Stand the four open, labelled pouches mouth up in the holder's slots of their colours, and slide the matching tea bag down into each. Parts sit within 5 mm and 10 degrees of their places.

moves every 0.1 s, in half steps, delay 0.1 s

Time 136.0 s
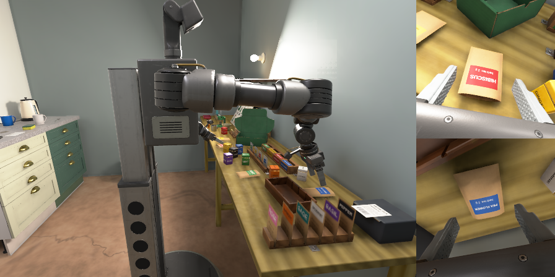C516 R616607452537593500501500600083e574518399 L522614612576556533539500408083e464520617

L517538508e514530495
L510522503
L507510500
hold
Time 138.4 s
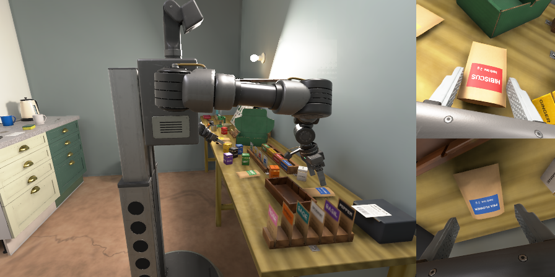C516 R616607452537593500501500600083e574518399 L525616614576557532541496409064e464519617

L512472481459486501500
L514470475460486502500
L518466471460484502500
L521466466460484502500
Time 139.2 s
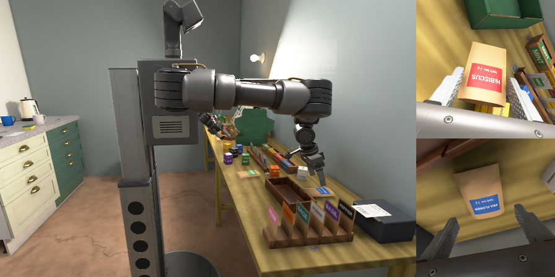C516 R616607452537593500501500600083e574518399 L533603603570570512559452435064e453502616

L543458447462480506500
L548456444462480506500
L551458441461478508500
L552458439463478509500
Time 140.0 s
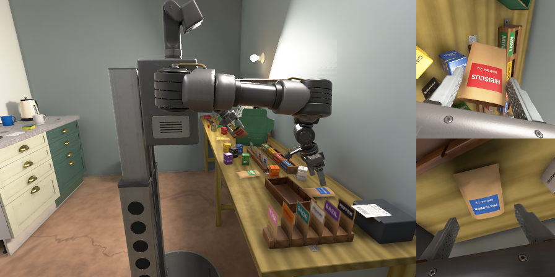C516 R616607452537593500501500600083e574518399 L552586581563577494576437485064e461505618

L564460433466472512500
L566460434469472511500
L567462433469472511500
L568464434470472512500e613532478
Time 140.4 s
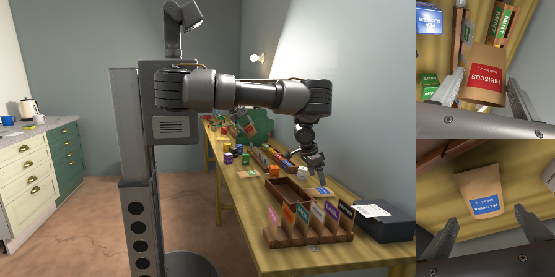C516 R616607452537593500501500600083e574518399 L563578570560579487580441510064e477515618

L568468434470470512500e613520471
L569470437473468512500
L566476437473468512500
L563480440475468513500e597500459
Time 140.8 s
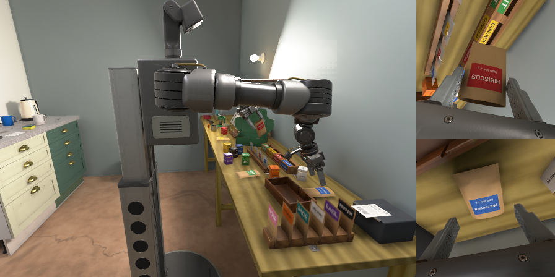C516 R616607452537593500501500600083e574518399 L579571556557580482579453540064e499520613

L561486446475468513500e584484459
L561490451477466513500e579474460
L554498456479464511500e568482461
R498500499 L552504459479464511500e562486459
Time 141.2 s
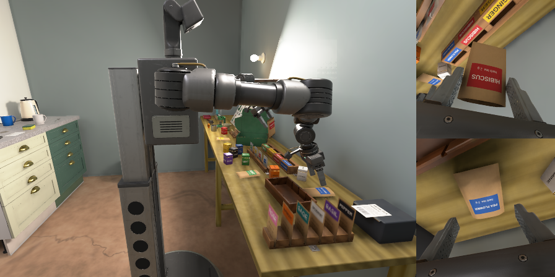C516 R617607452537593500501500600083e574518399 L592568545554582480571469563064e517518605

L547510465480464510500e551488463
L543518470483462509500e549494462
L535526477485462509500
L530530480485462509500
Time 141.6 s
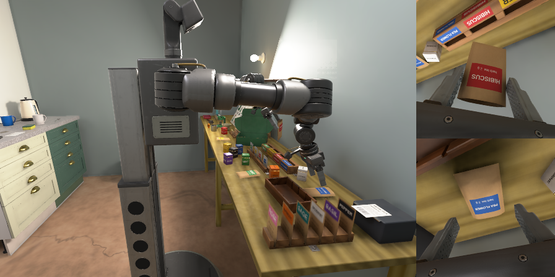C516 R616607452537593500501500600083e574518399 L600569539552583482557482580064e528516598

L524538485487460507500
L519542492488458506500
L512546497489458504500
L508548499490458503500
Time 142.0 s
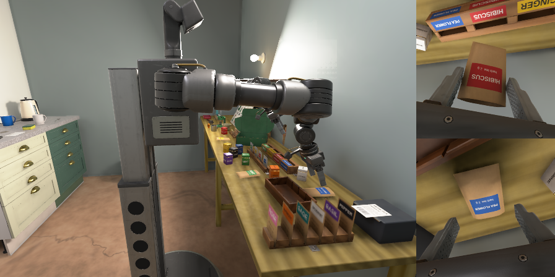C516 R616607452537593500501500600083e574518399 L607577535552585489530494595064e535520591

L504550501494460501500e519512479
L503546502496460499500e521502476
L502536504498466499500e520502477
L500526503498474499500
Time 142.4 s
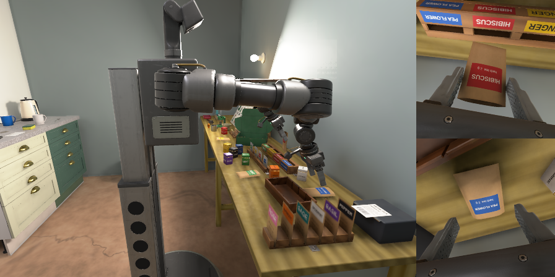C516 R616607452537593500501500600083e574518399 L608585535552585498506499600064e539523587

L499516502498486499500
L499508502498492499500
hold
hold
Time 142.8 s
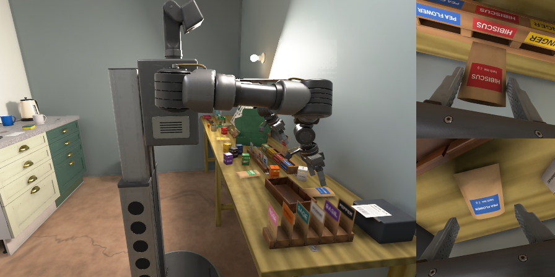C516 R616607452537593500501500600083e574518399 L608590536553585505490500600064e541525584

hold
R503512500 L500510497502500501500
R506524499e497526500 L498524496
R506544499e495544504 L498538496502498501500
R510554497e494546505 L498542496
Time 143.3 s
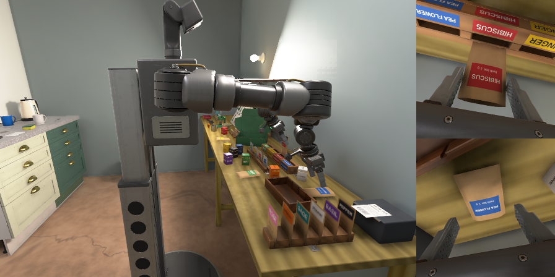C516 R617610452537593500501500600083e574520399 L608592536553585506489500599064e541526584

R508556499e493542510 L500540497
R508546499 L498534499
R506530499 L498520499
R503516500 L498510499
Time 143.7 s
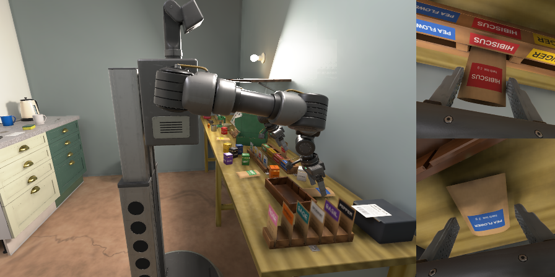C516 R618619452537593500501500600083e572528401 L608600535552585507488499599064e541530583

R501506498
R500502500
L500498500
R500500500500500500481 L500498500500500500519
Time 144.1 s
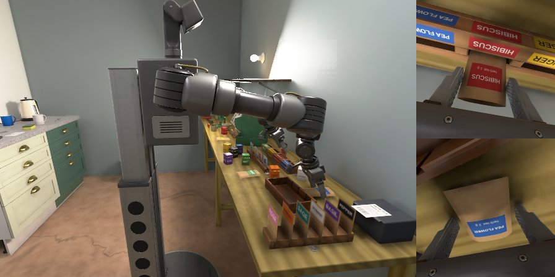C516 R619622452537593500501500600083e572530401 L608602535552585507488500599064e540531583

hold
hold
hold
hold
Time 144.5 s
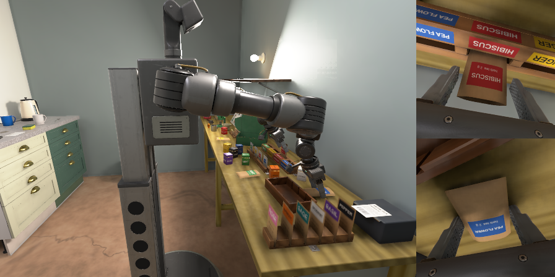C516 R619622452537593500501500600066e572530401 L608601535552585507488500599083e540531583

hold
hold
hold
R500484500 L496484499
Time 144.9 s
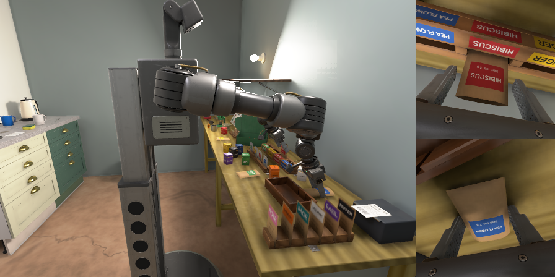C516 R619622452537593500501500600064e572530401 L608601535552585507488500599083e540531583

R499466502501498498500 L488466499
R499446504503492492500 L481440498e506456505
R497436508508486486500 L474424495497502500500e505430509
R490428520513478480500 L472412484488510503500e493408525
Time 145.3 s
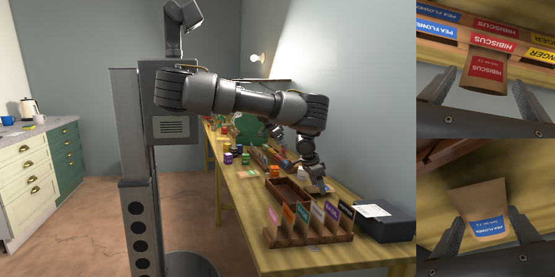C516 R619618452538593500500499600064e573527399 L607597535552585507488500599083e541527583

R481428528515472477500 L470412470477518510460e479424537
R468430541514468475500 L471418455470524512460e473450535
R463432552514466475500 L470426444467528513460e474472531
R457436560511466476500 L466430436467528510464e478478526
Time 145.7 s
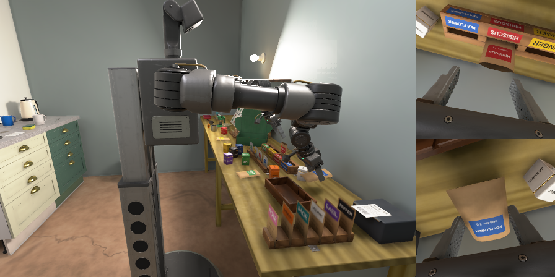C516 R616602457551584517481491598064e574519388 L601579529549587490498512599067e538513589

R453434565511466476500 L463424434467528510500
R447434565511466476500 L457418442467528510500
R446432567511466476500e502476497 L452412451467530510500
R446432567509466475500 L452408463467530510500
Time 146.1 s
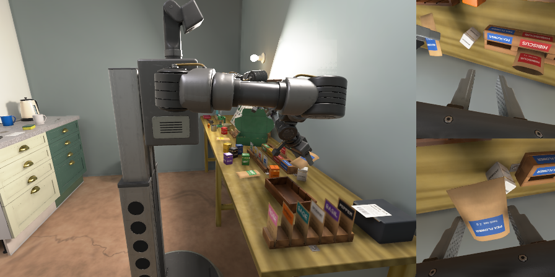C516 R606590469557573536458489590064e574515385 L594564517539585464514533593031e534509593

R443432567508466476500 L454412472467530510500
R445434561510466477500 L460424480467528510500
R448432558510464477500 L467438477467528510500
R451432551511464476500e498492483 L478464476471524508500
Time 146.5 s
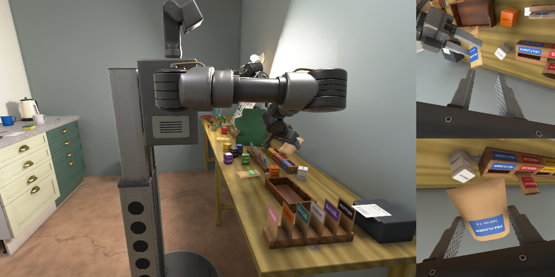C516 R595576482558561554436492577064e574512385 L585547511524576440529554579031e528506598

R452432546513464477500 L487486475477520507500
R455436539511466479500 L495500481484512505500
R459440534512470481500 L498502486490508503500
R468450526511474483500
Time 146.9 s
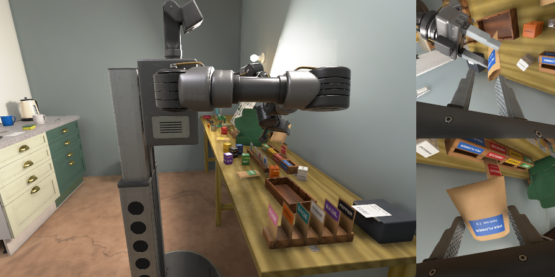C516 R585563491552548571420499559064e574511382 L582543507512566426536567565031e527509599

R477466517509482489500
R488482509505490494500
R494492505
hold
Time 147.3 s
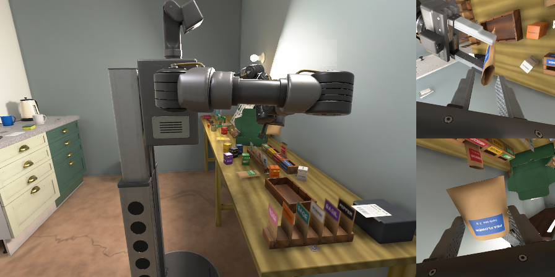C516 R580556495545540580413502549064e573513379 L582543506511565424536568563031e527510599

hold
L500500500
hold
hold
L500510493
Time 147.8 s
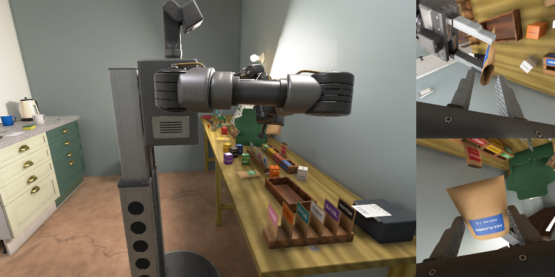C516 R580555495545539580412503548064e573513379 L582543506511565424536568564031e527510599

L502520484498502499497
L503530470
L505536461
L504536458
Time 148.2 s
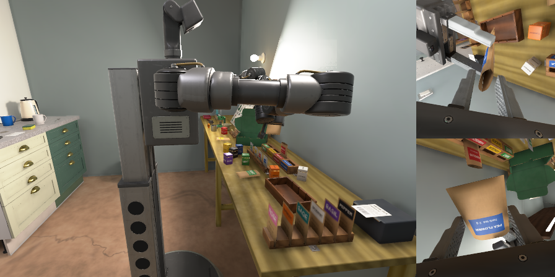C516 R580555495545539580412503548064e573513379 L582548502510564424537568563028e529512597

L504530462501498498497e521510483
L503518477
L500508490500500500497
hold
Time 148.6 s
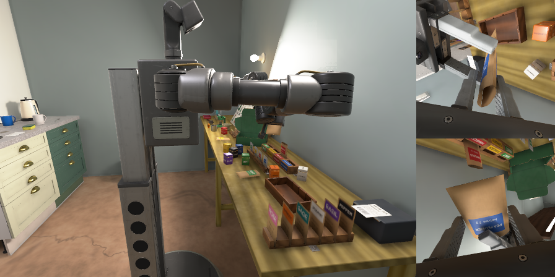C516 R580556495545539580412503548064e573513379 L583553496511565424537568563022e533515594

L498502499500500500497
hold
L500500500500500500497
hold
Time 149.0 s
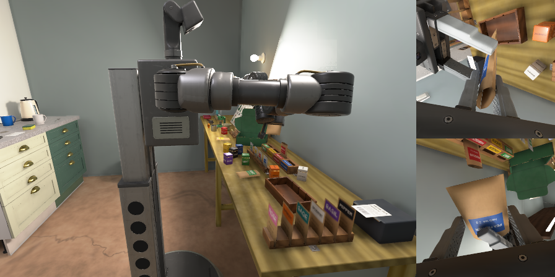C516 R580555495545539580412503548064e573513379 L583553496511564424537568563019e533515594

L500500500500500500497
hold
hold
R500500500500500500518
L500498500
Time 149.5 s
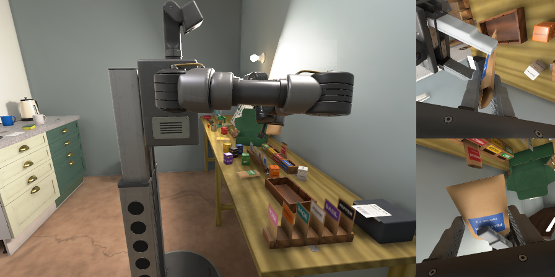C516 R580555495545539580412503548065e573513379 L583553496511564424537568563016e533515594

hold
hold
R498500499
L500500500500500500497
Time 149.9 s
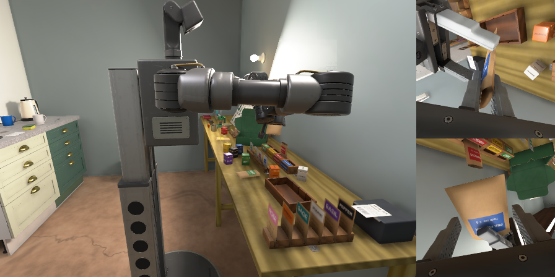C516 R580556495545539580412503548082e573513379 L583553496511565424537568563014e533515594

hold
hold
hold
L498500499500500500497
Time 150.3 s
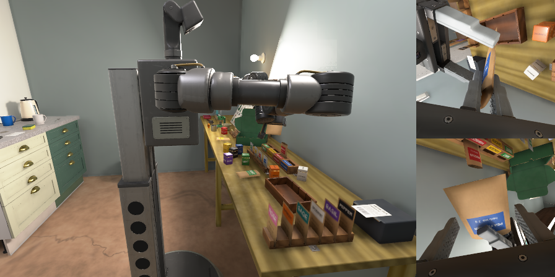C516 R580555495545539580412503548083e573513379 L583553496511565424537568563012e533515594

hold
hold
hold
R494490488 L500498503
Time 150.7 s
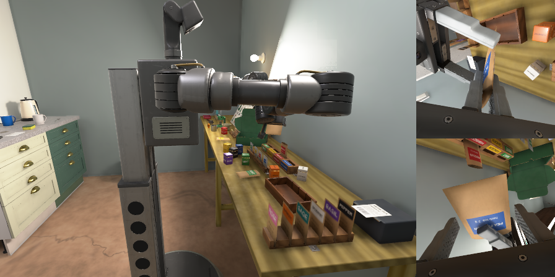C516 R580555495545539580412503548083e573513379 L583553496511565424537568563010e533515594

R487478475e496474479 L500494507
R476462456502500501500e491454463 L497484518500502500500
R474458442502500504500 L495476529502504497500
R502478428506500512500 L497482533506512492500
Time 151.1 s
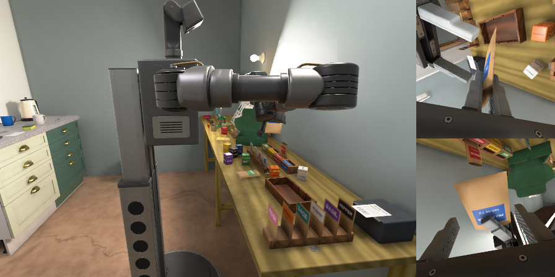C516 R577551489545539580412502548083e573509375 L583551498510565424538568563010e532514595

R540506422508502519527 L502498530511520486500
R574536420510502523500 L512526517515528481500
R589546427510502520500e463544414 L522548507517532478500
R589550430510502520500e466534433 L529564502517534478500
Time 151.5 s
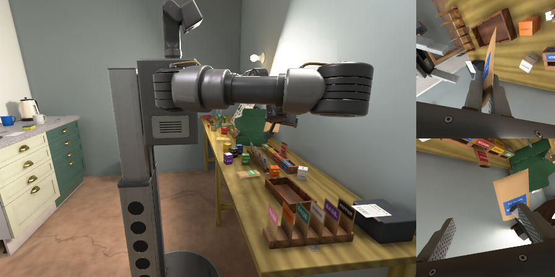C516 R586553475541540582413489549099e567510357 L584553503506569428553558561010e532511595

R582544432510504520500 L533568503517534478500
R565534442508504519500 L538566506515532477500
R549526452506502515500 L544560508515532477500
R529514469504502508500 L549556512517532475500
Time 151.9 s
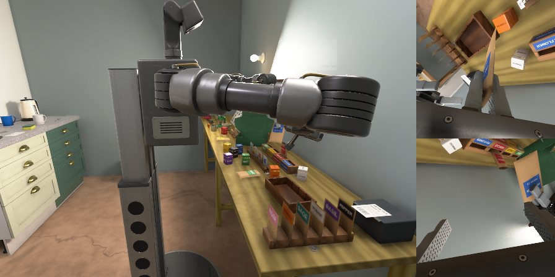C516 R600560464538541583417476549110e561516345 L590564504502576435572544554010e539511588

R514506485502502504500 L552552515517532475500
L555550517515532477500
L557548518515532477500
L555548514518532476500
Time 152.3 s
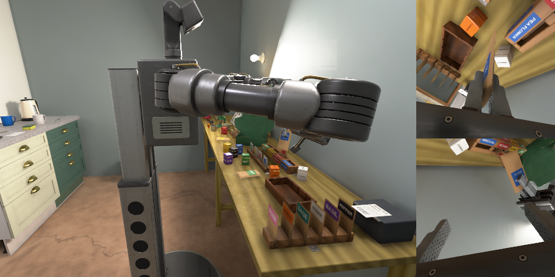C516 R604562459537541584418471550110e560517343 L601576507501583444589525537010e546511579

R500500500 L551550512518532476500
L540550508516530479500
L526548505515526481500
L515538504511518486500
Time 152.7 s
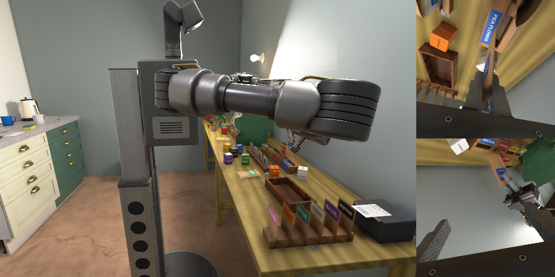C516 R604562459537541584418471550110e560517343 L610586509502588453598508519010e553510569

L506526502507512490500e504500488
Le505496496
L498504499
hold
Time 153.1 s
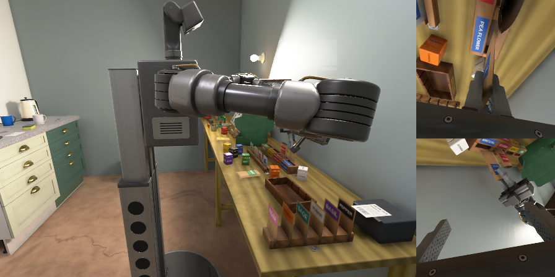C516 R604562460537541584418472550110e560517343 L612590510503590457599502511010e554511566

L500502500
hold
hold
L500510500500500497500
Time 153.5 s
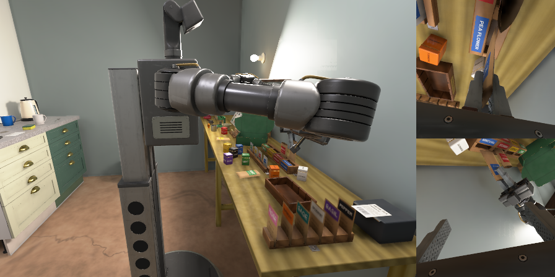C516 R604562460537541584418471550110e560517343 L612591510504590457599502512010e554511566

L500522497
L500538497
L500544497
L501544498
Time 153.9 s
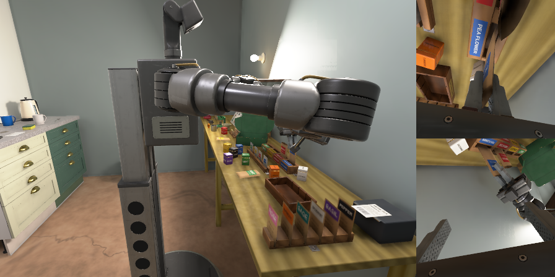C516 R604562460537541584418472550110e560517343 L612596509505590456599501512010e554513566

L501536498
L500522500
L497510500501500498522
L500502500
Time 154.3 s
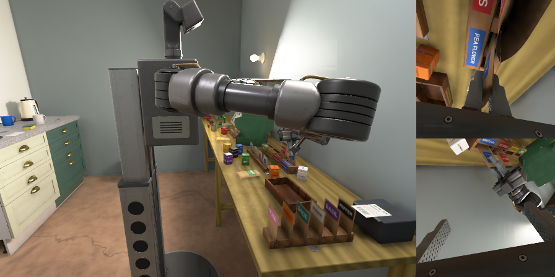C516 R604562459537541584418471550110e560517343 L612602509504590456599501512010e555518564

hold
hold
hold
hold
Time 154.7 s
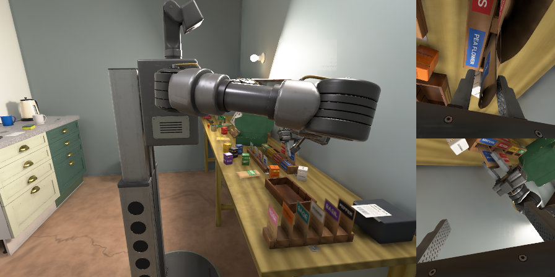C516 R604562459537541584418472550110e560517343 L612602509505590457599500512032e555518564

hold
hold
hold
L500482500
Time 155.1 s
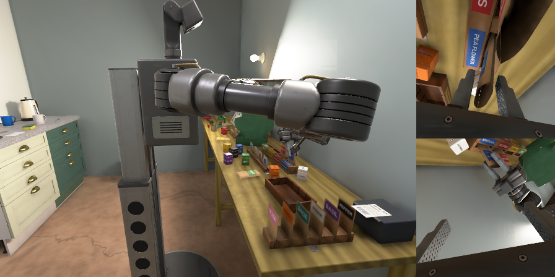C516 R604562460537541584418472550110e560517343 L612602509505590457599500512032e555518564

L500464500
L500438500
L496428499499504502500
L492432497499518502500
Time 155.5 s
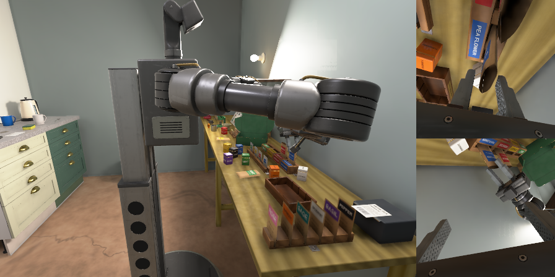C516 R604562460537541584418471550110e560517343 L612596509505590457599500512032e555514565

L486448492498534503540
L479466489496542505540
L474476485496544505540
L466486482498542503531
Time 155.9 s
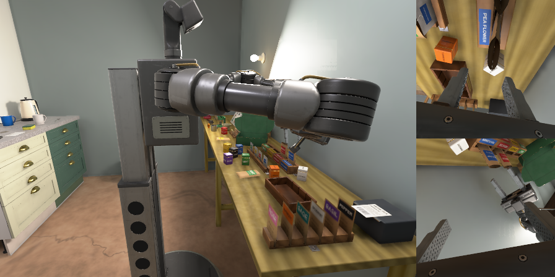C516 R604562459537541584418471550110e560517343 L609584507493589455599502489059e556506562

L459494481498544503500e512474469
L453502482496542502500
L451510482496544502500
L447516484496544502500
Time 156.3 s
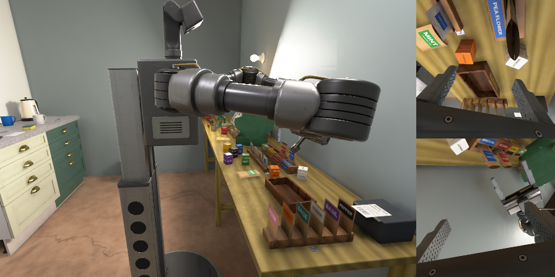C516 R604562459537541584418472550110e560517343 L601584504479588457592503461083e558502557

L444520485496542502500
L439524488496542502500
L437528490494542501500
L435530493496542499500
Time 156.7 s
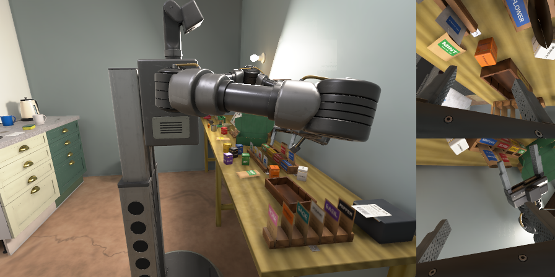C516 R604562459537541584418471550110e560517343 L589588501466587463576502436083e559502554

L432532493497542500500
L430534496497542500500
L430538496496544502500
L430540499498544503500
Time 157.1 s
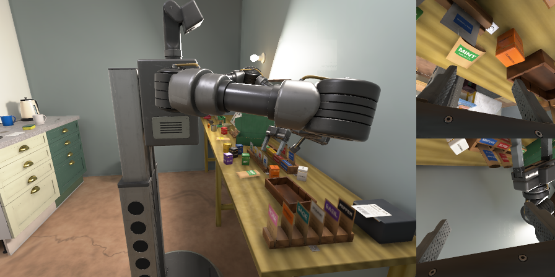C516 R604562459537541584418472550110e560517343 L576594499457586472555500416083e560503552

L430542499498542503500
L440544499498538503500
L453544499499534504500
L470536500500526503500
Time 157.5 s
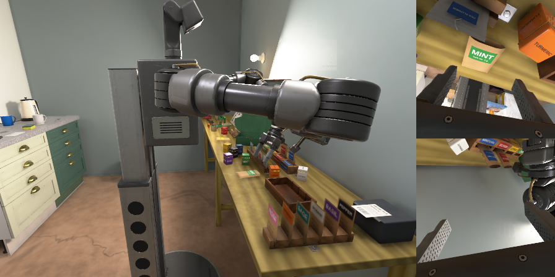C516 R604562459537541584418472550110e560517343 L563603499449584483529499404083e561506548

L483526499502518501500
L492514501
hold
hold
